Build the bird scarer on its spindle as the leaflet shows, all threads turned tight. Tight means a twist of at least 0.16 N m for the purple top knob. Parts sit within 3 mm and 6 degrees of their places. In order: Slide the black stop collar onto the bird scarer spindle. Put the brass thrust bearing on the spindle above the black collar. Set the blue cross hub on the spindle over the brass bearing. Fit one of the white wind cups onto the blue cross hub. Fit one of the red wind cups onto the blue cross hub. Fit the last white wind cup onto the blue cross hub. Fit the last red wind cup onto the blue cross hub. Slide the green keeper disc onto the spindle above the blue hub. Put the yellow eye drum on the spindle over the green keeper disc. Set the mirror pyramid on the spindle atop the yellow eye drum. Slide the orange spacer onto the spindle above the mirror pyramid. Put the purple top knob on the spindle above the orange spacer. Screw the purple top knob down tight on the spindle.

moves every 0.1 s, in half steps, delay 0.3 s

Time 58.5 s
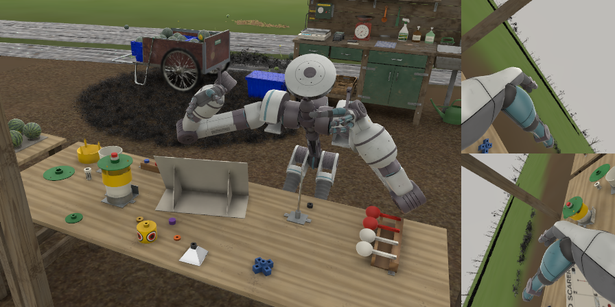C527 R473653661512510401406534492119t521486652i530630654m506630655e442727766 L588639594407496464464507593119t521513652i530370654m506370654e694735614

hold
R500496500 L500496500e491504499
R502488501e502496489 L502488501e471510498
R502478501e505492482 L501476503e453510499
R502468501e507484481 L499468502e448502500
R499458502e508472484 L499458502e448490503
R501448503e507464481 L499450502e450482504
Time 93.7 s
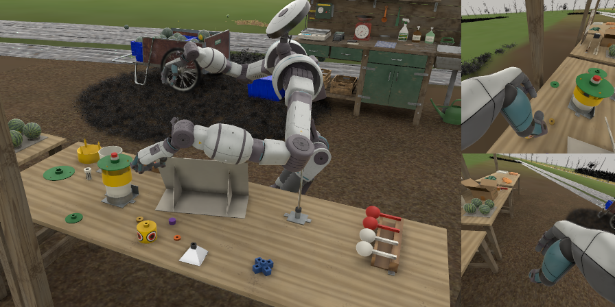C527 R405687871473593474430500572050t521523653i530593654m506593654e530686916 L417697604481588543591499541023t524472633i525411635m509446593e563677600

hold
hold
hold
hold
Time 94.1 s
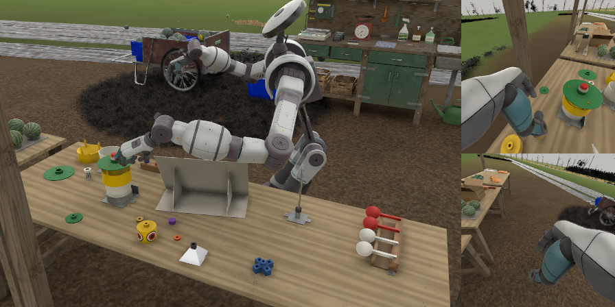C527 R409687883472593476436500577050t521523653i530593654m506593654e537686919 L401697616484588544594499535023t524472633i525411635m509446593e546677601

hold
L498512499
L500524500
L502550501
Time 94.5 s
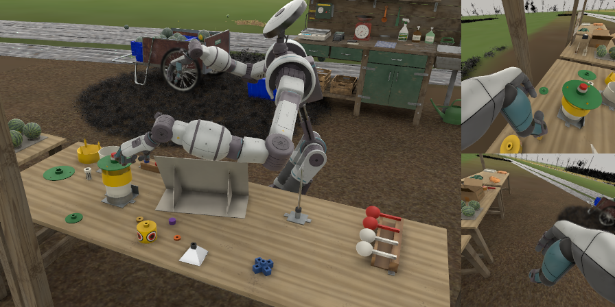C527 R409687883471593476436500577050t521523653i530593654m506593654e537686919 L402697616484588544594500535023t524472633i525411635m509446593e547677601

L499570502
L499594502
L499608502502500501500
L500616500
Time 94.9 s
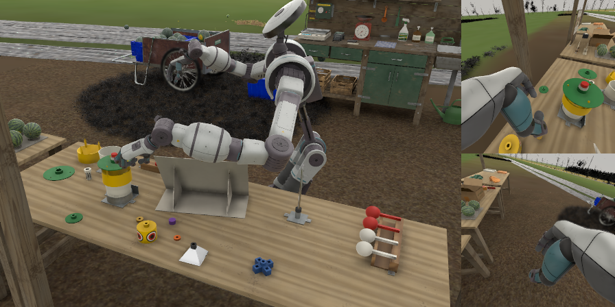C527 R409687883472593476436500577050t521523653i530593654m506593654e537686919 L401701616484588544594500535023t524472633i525411635m509446593e547679602

L500614500
L502612501
L502614501
L502616501
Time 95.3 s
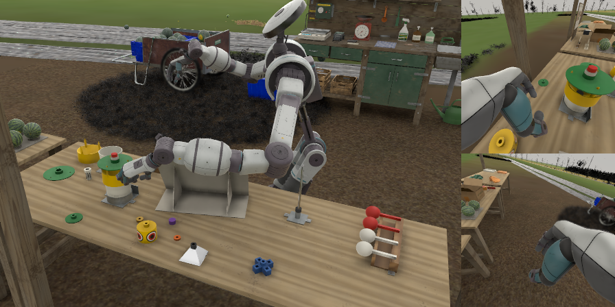C527 R409687883472593476436500577050t521523653i530593654m506593654e537686919 L401723616484588545594500534023t524472633i525411635m509446593e549689605

L500612500
L500602500502500501500
L500586500
L500560500
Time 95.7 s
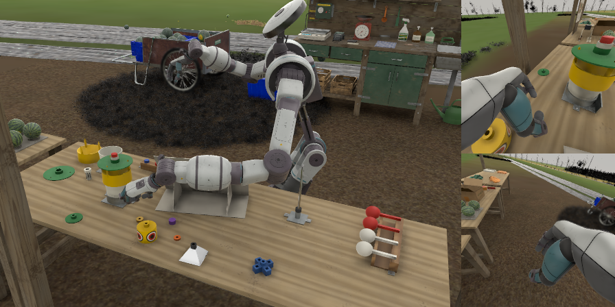C527 R409687883472593476436500577050t521523653i530593654m506593654e537686919 L401746616484588545594500534023t524472633i525411635m509446593e549700611

L502536501
L500516500
hold
hold
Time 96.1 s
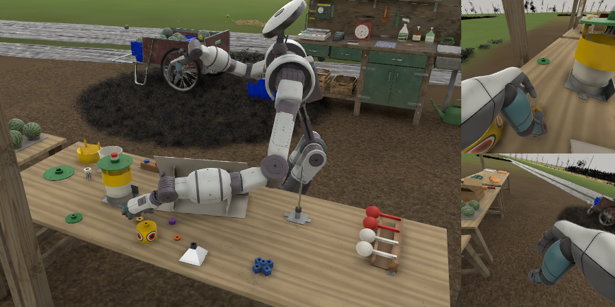C527 R409687883472593476436500577050t521523653i530593654m506593654e537686919 L401764616484587546594500534023t524472633i525411635m509446593e547708617

hold
L500502500
L501504498
L502508497
L502508497
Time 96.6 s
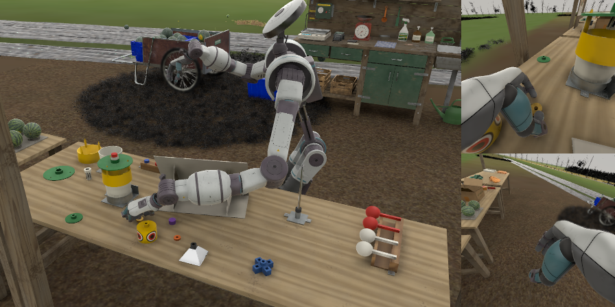C527 R409687883472593476436500577050t521523653i530593654m506593654e537686919 L401766616483587546594500534023t524472633i525411635m509446593e547709618

L503510499
L501510498
L501512498
L500512500
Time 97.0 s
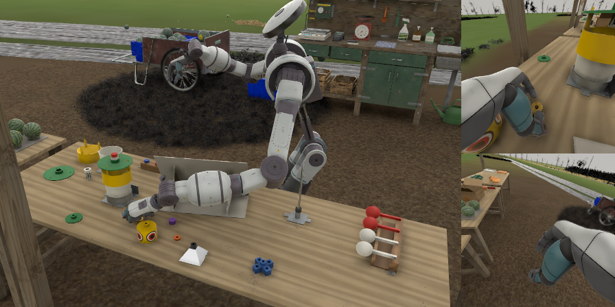C527 R409687883472593476436500577050t521523653i530593654m506593654e537686919 L401767616484587546594500534023t524472633i525411635m509446593e547709618

L499512502
L500510500
L500510500
L500510500
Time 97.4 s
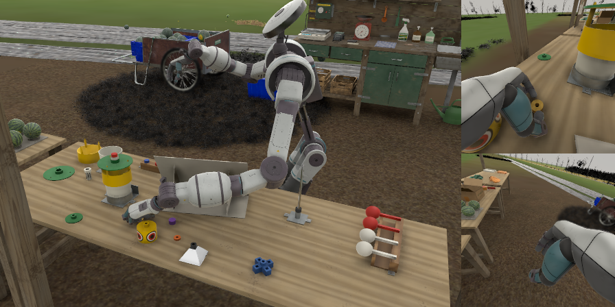C527 R409687883472593476436500577050t521523653i530593654m506593654e537686919 L401769616484587546594500534023t524472633i525411635m509446593e547710619

L500500500
hold
L500500500
hold
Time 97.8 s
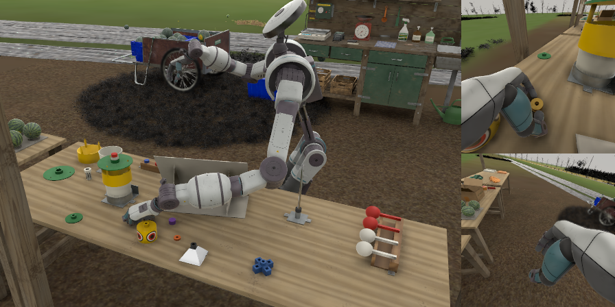C527 R409687883471593476436500577050t521523653i530593654m506593654e537686919 L401771616483587546594500534023t524472633i525412635m509446593e547711620

Li500499501
hold
Li500500501
Lt500496500i501504500
Lt500495500i501505500
Li501505500
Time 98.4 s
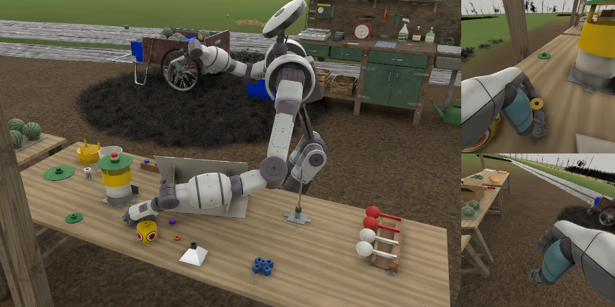C527 R409687883472593476436500577050t521523653i530593654m506593654e537686919 L402771616483587546594500534023t524472633i525412635m509446593e547711619

Li500505500
Li500505500
Lt499498500i500505500
Lt500501499i500501499
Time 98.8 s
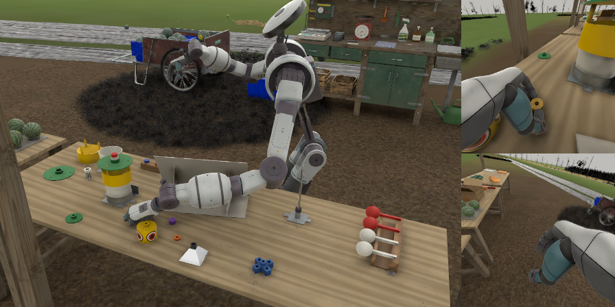C527 R409687883472593476436500577050t521523653i530593654m506593654e537686919 L401771616484587546594500534016t525468633i526417635m509446593e547711619

Lt500498499i500502499m500500498
Lt501496498i501504497m500501496
Lt501494498i501505498
Lt500494498i501507498m500500496
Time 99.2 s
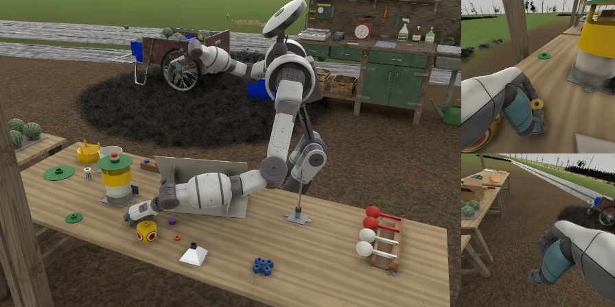C527 R409687883472593476436500577050t521523653i530593654m506593654e537686919 L401771616484587546594500534015t524468633i526420635m509446593e547711619

Lm500500496
Li501507498m500500496
Lm500500496
Lm500500496
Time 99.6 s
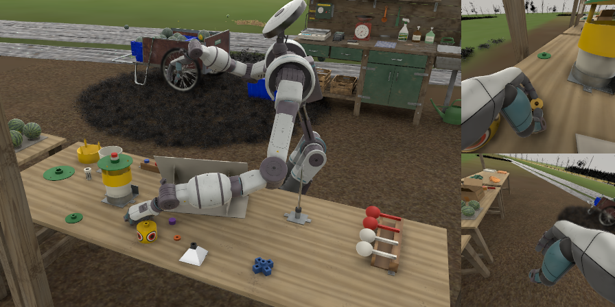C527 R409687883472593476436500577050t521523653i530593654m506593654e537686919 L401771616484587546594500534012t524465632i526420635m509446588e547711619

hold
L500492500m500500497
L500478500
L502450501500502500500i501508497m500499498
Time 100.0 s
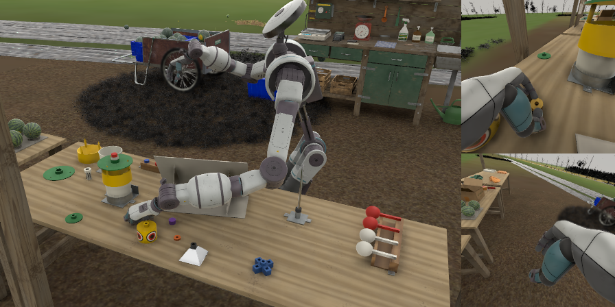C527 R409687883472593476436500577050t521523653i530593654m506593654e537686919 L401771616483587546594500534011t524465633i526420635m509446583e547711619

L502426504500506500500
L504398509500510500500
L506380516500514500500m500499499
L508368524500518500500
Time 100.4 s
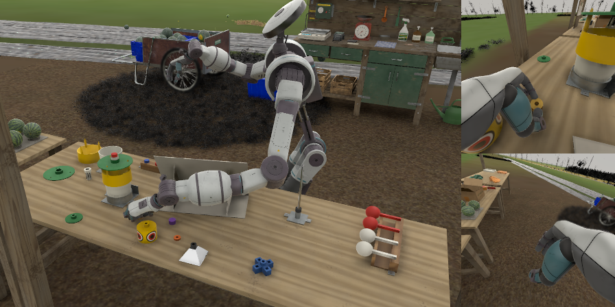C527 R409687883472593476436500577050t521523653i530593654m506593654e537686919 L402764616484587546594500533012t524465633i526420635m509446580e548709618

L511366531501520498500
L512364536501522498500
L514366542503522499500
L517370548503524499500
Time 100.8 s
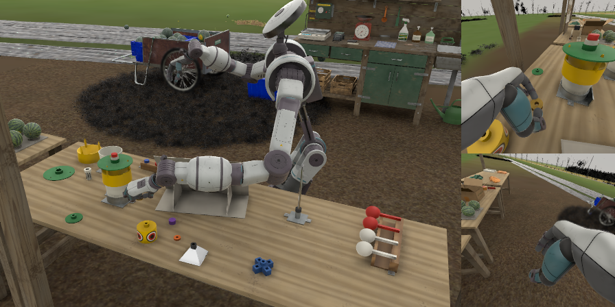C527 R409687883472593476436500577050t521523653i530593654m506593654e537686919 L403740620488588547597501524012t524465633i526420635m509444579e549699611

L520372555503524499500e488446478
L524378563500524500500
L528384572500524500500
L534398585503526499500
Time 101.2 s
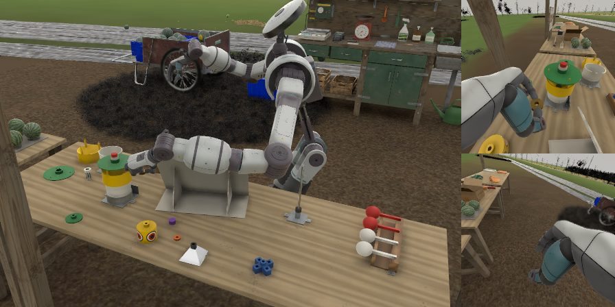C527 R409687883472593476436500577050t521523653i530593654m506593654e537686919 L407713629496588548600500508012t524465633i526420635m509444579e548689605

L537410599503526499500
L542428609503524499500
L545442619503524499500
L549458624503524499500
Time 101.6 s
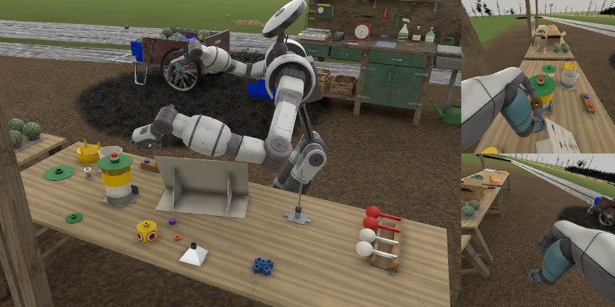C527 R409687883472593476436500577050t521523653i530593654m506593654e537686919 L414691645504588548600500492012t524465633i526420635m509444579e546679602

L552470628501522498500
L552480630501522498500
L552486630503520499500
L547492620503518499500
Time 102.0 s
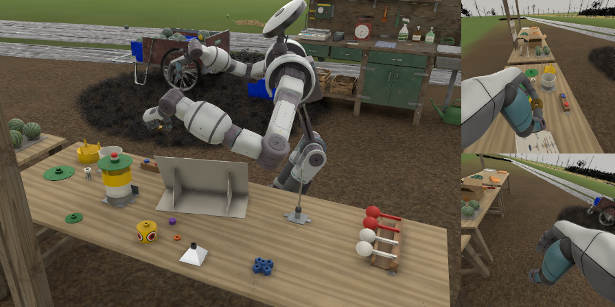C527 R409687883472593476436500577050t521523653i530593654m506593654e537686919 L424680669511588546597500476012t524465633i526420635m509444579e543677602

L541496604503516499500
L531496579503512499500
L521498553
L511500528503502499500
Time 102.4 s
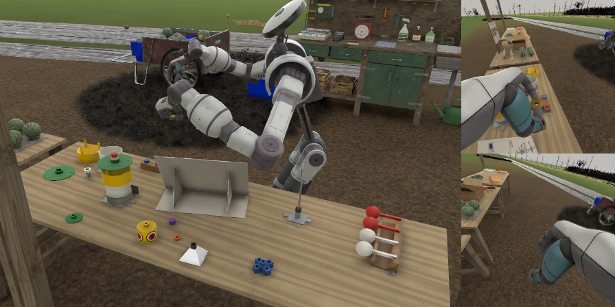C527 R409687883472593476436500577050t521523653i530593654m506593654e537686919 L434678693517588544593500463012t524465633i526420635m509444579e538679604

L504500509
hold
hold
hold
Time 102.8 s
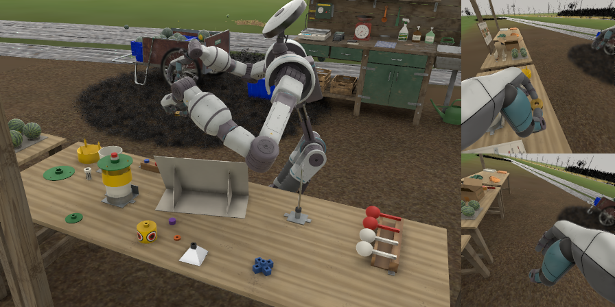C527 R409687883472593476436500577050t521523653i530593654m506593654e537686919 L438678703519588544591500460012t524465633i526420635m509444579e534682607

B498501504
B494502512
B488504525
Lt501495499 B481505537
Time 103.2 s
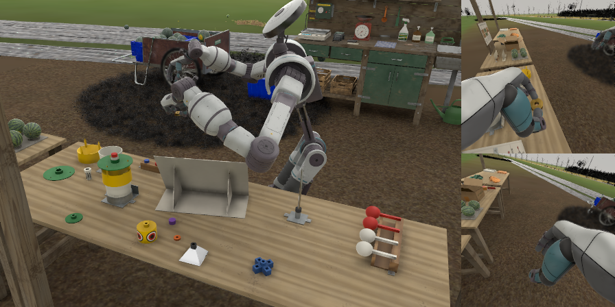C527 R409687883472593476436500577050t521523653i530593654m506593654e537686919 L438678703519587544591500460012t524465633i526420635m509444579e534682607

B475507548
B470508557
B466509566
B462509573
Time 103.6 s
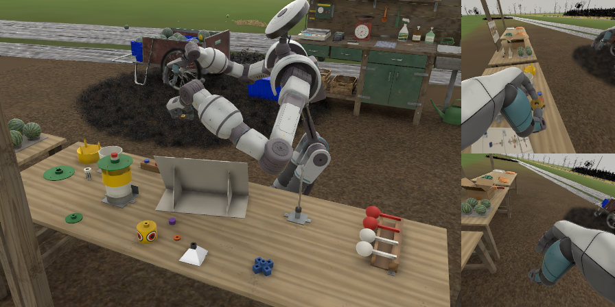C527 R405687867474593474430500571050t521523653i530593654m506593654e532686914 L448678690516587546594500467012t524465633i526420635m509444579e547682602

B460510578
B458511581
B457511583
B457510583
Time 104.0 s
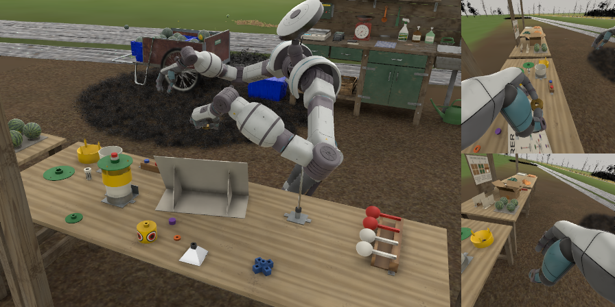C527 R403687826479593469418500557050t521523653i530593654m506593654e519686897 L479678660507587548599500486013t525466633i526421635m509444579e591682594

B458510581
B461510577
B464509571
B468508564
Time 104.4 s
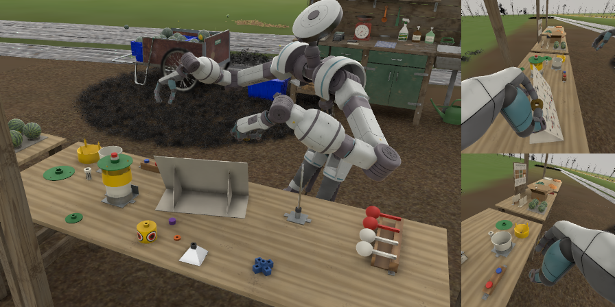C527 R412686776487593466407500536050t521523653i530593654m506593654e507686873 L525678632495587549600500509013t525466633i526421635m509444579e648683595

B472507555
B477506545
B483505534
B489504522
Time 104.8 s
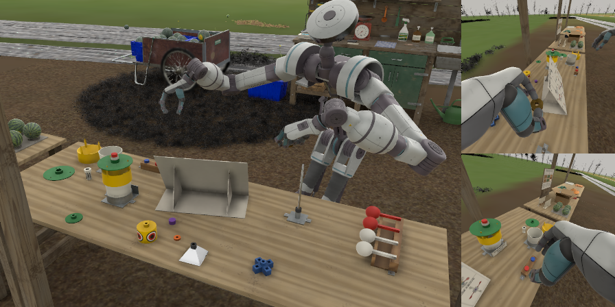C527 R427686737494593464401500517050t521523653i530593654m506593654e501686849 L566678619486587547596500529013t525466633i526421635m509444579e696683606

B495502510
hold
hold
hold
